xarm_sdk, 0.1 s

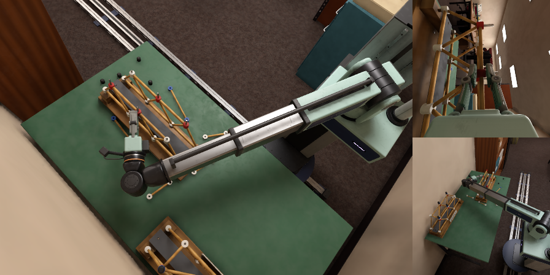R 705 -518 188, -65 -76 0, 0 0 100, 19. Base. Camera 901 -140 1012, -36 -17 -92, -68 72 12
arm.set_servo_cartesian([704.7, -517.5, 187.5, 89.9, 0.0, -40.7])
arm.set_gripper_position(171)
base.move(0.0, 0.0, 0.0)

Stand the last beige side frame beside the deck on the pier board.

arm.set_servo_cartesian([704.7, -517.5, 180.5, 89.9, 0.0, -40.8])
arm.set_gripper_position(4)
base.move(0.0, -0.2, 0.0)
